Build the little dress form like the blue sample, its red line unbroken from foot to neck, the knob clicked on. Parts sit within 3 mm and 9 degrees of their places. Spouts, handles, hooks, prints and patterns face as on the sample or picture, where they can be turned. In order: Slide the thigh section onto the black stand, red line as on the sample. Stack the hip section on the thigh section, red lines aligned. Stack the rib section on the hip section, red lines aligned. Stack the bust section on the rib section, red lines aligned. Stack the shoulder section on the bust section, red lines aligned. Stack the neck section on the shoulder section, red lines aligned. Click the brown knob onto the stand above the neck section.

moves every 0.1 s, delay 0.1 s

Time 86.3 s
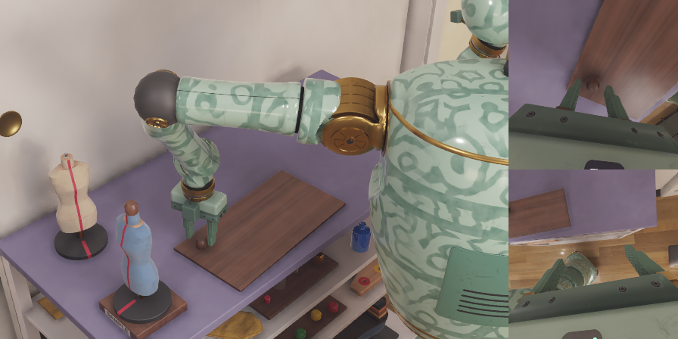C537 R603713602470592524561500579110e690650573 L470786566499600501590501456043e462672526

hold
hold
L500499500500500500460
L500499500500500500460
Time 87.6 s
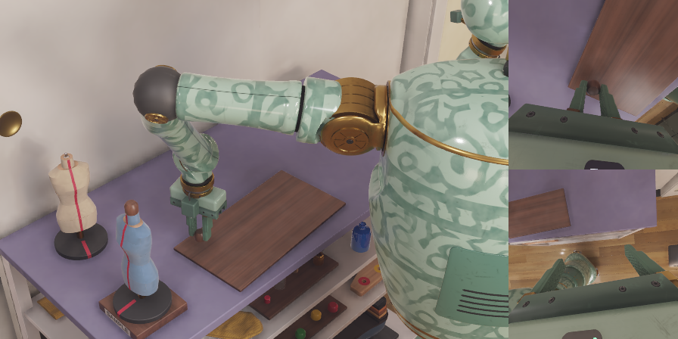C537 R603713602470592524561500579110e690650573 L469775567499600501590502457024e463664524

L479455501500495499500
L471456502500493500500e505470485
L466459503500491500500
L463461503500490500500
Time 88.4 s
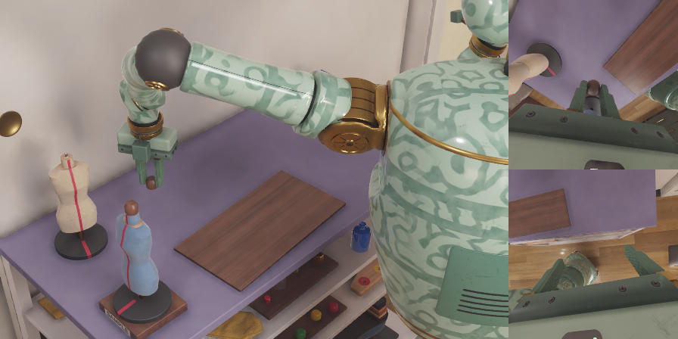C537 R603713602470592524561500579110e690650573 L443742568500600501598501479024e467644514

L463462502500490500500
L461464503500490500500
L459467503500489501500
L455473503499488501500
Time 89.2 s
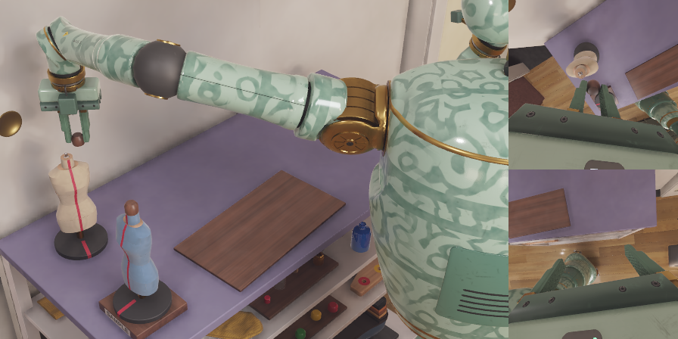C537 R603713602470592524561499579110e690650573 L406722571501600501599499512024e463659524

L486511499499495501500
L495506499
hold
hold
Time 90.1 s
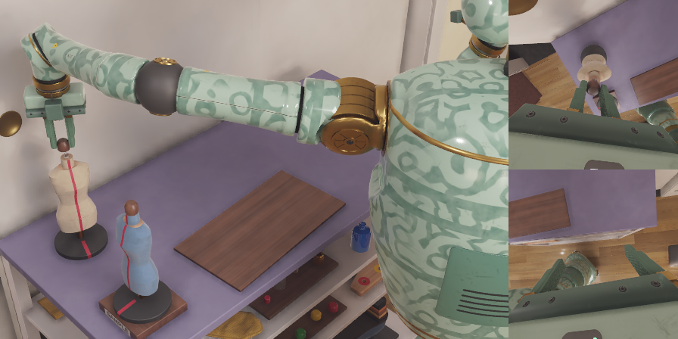C537 R603713602470592524561500579110e690650573 L404725570500600501599500515024e463665528

L501507502
L501509501
L501509500
L500509499
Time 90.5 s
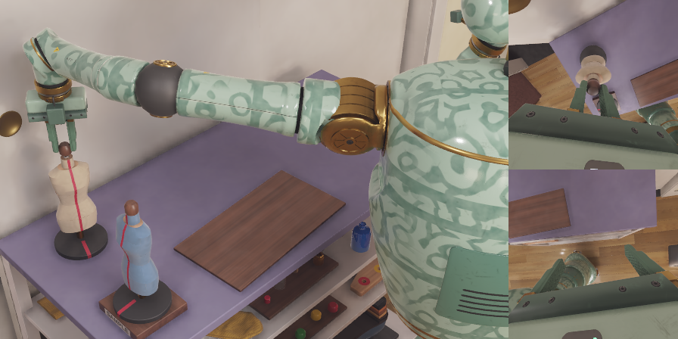C537 R603713602469592524561500579110e690650573 L405728571500600501599500515024e463666528

L500512500
L500509500
L500509500
hold
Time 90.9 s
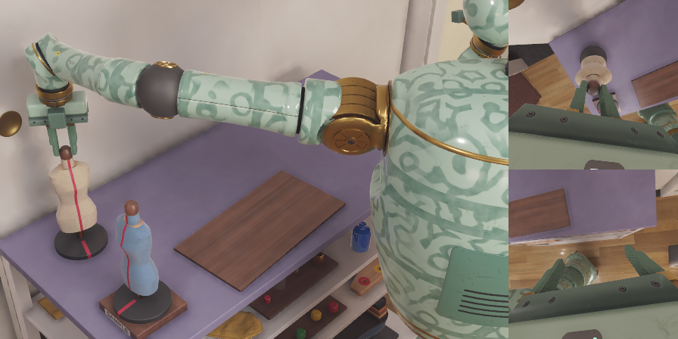C537 R604713602469592524561500579110e690650573 L404729571499600501599501515024e463667528

hold
L500506500
L500504500
L500501500
L500498500
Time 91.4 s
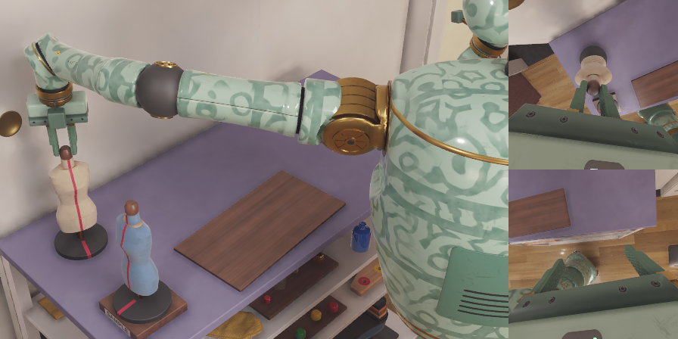C537 R604713602469592524561500579110e690650573 L404729571499600501599500515024e463667528

hold
L501498500
hold
hold
L501499499
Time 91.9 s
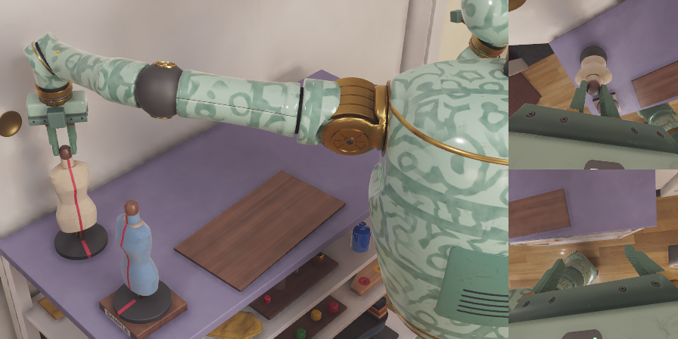C537 R603713602470592524561499579110e690650573 L404729571499600501599500515024e463667528

L501500499500500499519
hold
L501500500500500500500
hold
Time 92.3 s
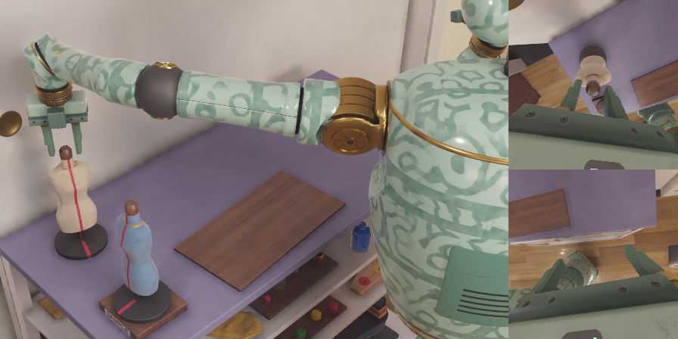C537 R603713602470592524561500579110e690650573 L404729571500600501599500515043e463667528

hold
L501495499
L500488499500500500509
L500476500
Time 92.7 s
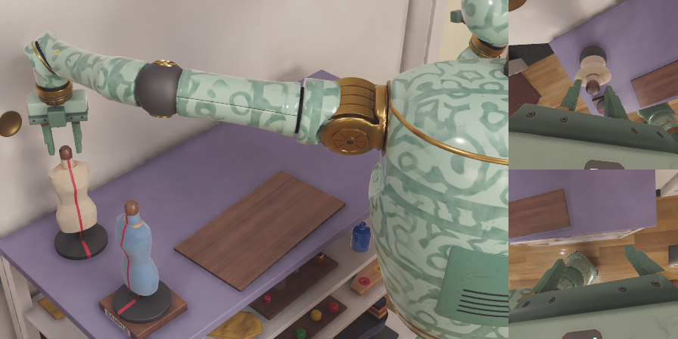C537 R603713602470592524561500579110e690650573 L404726571500600501599500515052e463666528

L500467500500500500513
L500462499
L500464499
L500473499
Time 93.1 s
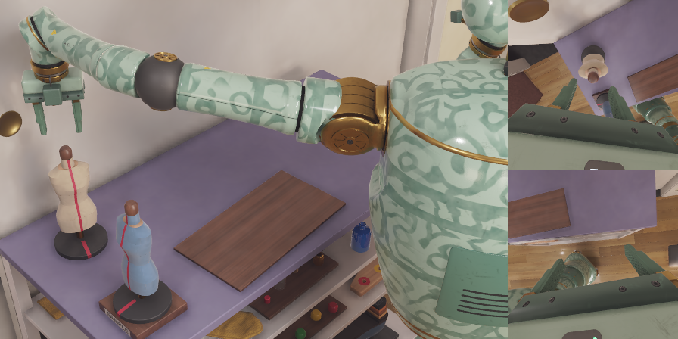C537 R603713602470592524561500579110e690650573 L404712571500600501599500514058e463662528

L500483499
L500491500
L500497500500500500503
hold
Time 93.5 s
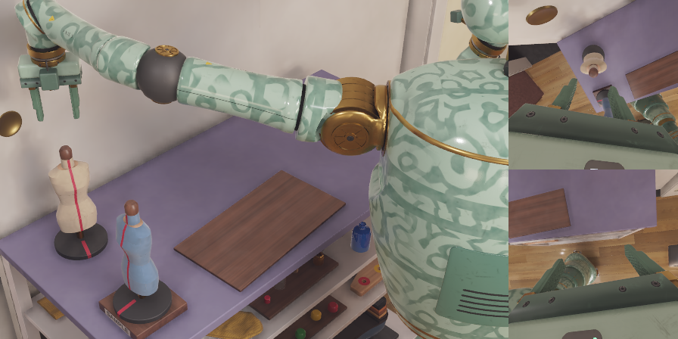C537 R603713602470592524561500579110e690650573 L404708571500600501599500514058e464660529

hold
hold
hold
hold
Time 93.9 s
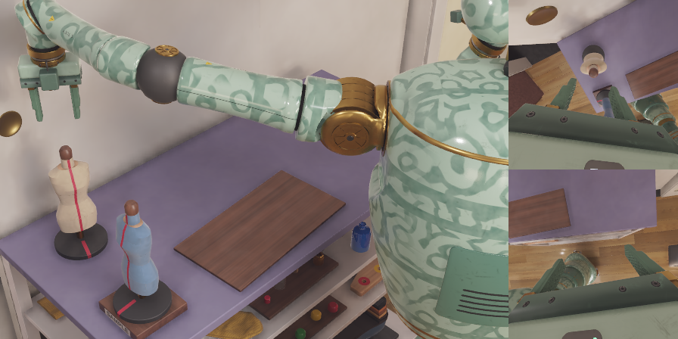C537 R603713602470592524561500579110e690650573 L404708571500600501599500514061e464660529

hold
hold
hold
hold
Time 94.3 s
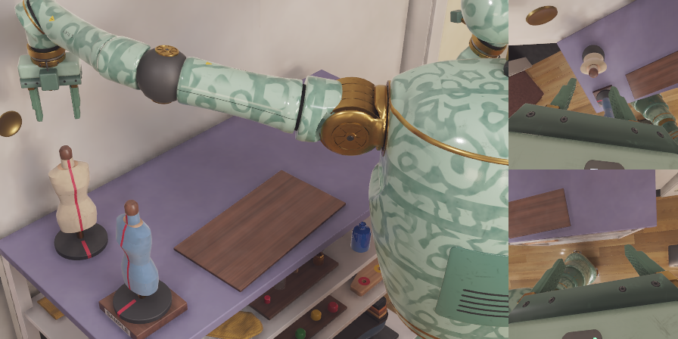C537 R603713602470592524561500579110e690650573 L404708571500600501599500514061e464660529

done
